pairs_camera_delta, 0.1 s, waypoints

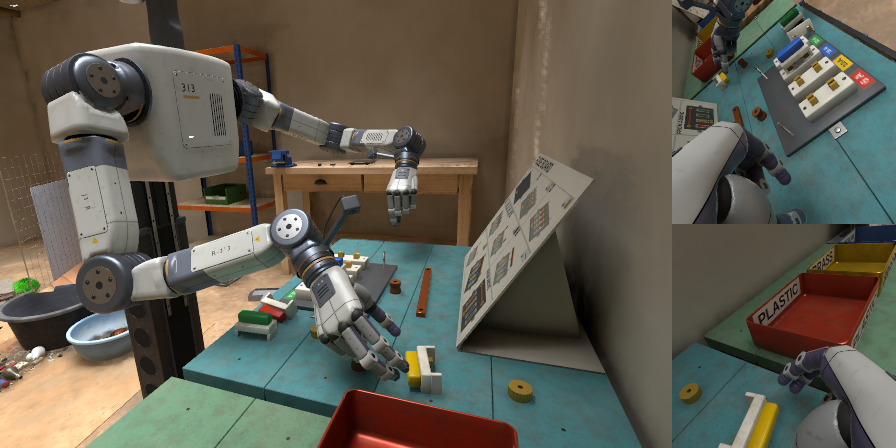R 78 167 498, 74 67 9, -12 26 -96, 74, tips 15 2 125, 24 91 126, 7 91 126, -10 40 66, -21 39 59. L 160 -11 971, 5 97 25, 36 -25 90, 13, tips 15 -27 125, 15 -67 125, 6 -43 74, -10 -40 66, -21 -39 60. Base. Camera 1138, -5 -97 -25

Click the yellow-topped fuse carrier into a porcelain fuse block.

R: position x=+0 y=+0 z=+0 rotation rx=-0.2 ry=-0.2 rz=+0.6 grip=-1 thumb thumb_x=+0 thumb_y=-3 thumb_z=+0 index index_x=-3 index_y=+5 index_z=+0 middle middle_x=-1 middle_y=-15 middle_z=-4 ring ring_x=+0 ring_y=+0 ring_z=+0 little little_x=+0 little_y=+0 little_z=+1 | L: position x=+0 y=+0 z=+0 grip=-1 thumb thumb_x=+0 thumb_y=+0 thumb_z=+0 index index_x=+0 index_y=+0 index_z=+0 middle middle_x=+0 middle_y=+0 middle_z=-1 ring ring_x=+0 ring_y=+0 ring_z=-1 little little_x=+0 little_y=+0 little_z=+0 | base forward=+0 left=+0 turn_left=+0.0
